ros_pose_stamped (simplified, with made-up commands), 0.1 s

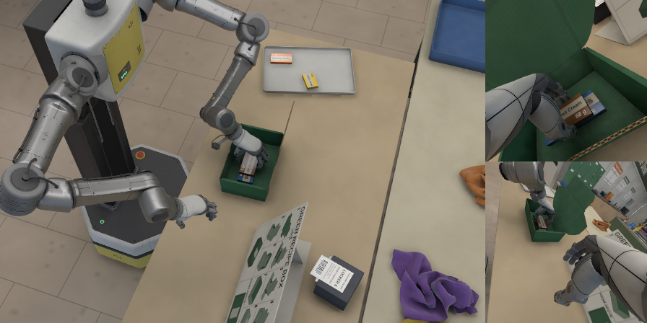R 498 -365 193, 0 2 -100, 64 77 1, 69, tips 12 8 134, 25 94 135, 7 94 135, -11 95 131. L 557 -18 35, 0 0 -100, -100 -8 0, 51, tips 13 -16 134, 25 -83 136, 7 -83 136, -11 -83 131. Base. Camera 906 -1062 1713, -19 52 -83, 94 35 1
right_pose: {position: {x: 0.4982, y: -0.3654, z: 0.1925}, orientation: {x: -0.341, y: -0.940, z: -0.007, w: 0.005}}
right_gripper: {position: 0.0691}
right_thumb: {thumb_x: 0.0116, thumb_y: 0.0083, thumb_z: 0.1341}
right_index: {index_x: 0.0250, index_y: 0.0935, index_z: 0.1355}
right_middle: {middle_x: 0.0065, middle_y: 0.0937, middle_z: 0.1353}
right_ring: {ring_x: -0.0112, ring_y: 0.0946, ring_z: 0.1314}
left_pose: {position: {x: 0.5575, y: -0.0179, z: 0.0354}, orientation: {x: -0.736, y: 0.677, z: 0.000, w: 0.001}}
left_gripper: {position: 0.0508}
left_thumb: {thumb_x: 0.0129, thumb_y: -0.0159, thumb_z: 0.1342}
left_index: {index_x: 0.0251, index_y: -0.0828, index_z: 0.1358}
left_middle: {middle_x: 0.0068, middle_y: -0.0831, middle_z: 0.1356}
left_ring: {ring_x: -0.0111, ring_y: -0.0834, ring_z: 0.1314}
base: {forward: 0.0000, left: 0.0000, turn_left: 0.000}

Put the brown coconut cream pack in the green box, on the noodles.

right_pose: {position: {x: 0.4983, y: -0.3655, z: 0.1924}, orientation: {x: -0.341, y: -0.940, z: -0.006, w: 0.005}}
right_gripper: {position: 0.0690}
right_thumb: {thumb_x: 0.0117, thumb_y: 0.0078, thumb_z: 0.1340}
right_middle: {middle_x: 0.0065, middle_y: 0.0938, middle_z: 0.1353}
right_ring: {ring_x: -0.0112, ring_y: 0.0950, ring_z: 0.1313}
left_pose: {position: {x: 0.5576, y: -0.0179, z: 0.0356}, orientation: {x: -0.736, y: 0.677, z: 0.000, w: 0.000}}
left_gripper: {position: 0.0507}
left_thumb: {thumb_x: 0.0129, thumb_y: -0.0149, thumb_z: 0.1341}
left_index: {index_x: 0.0251, index_y: -0.0833, index_z: 0.1353}
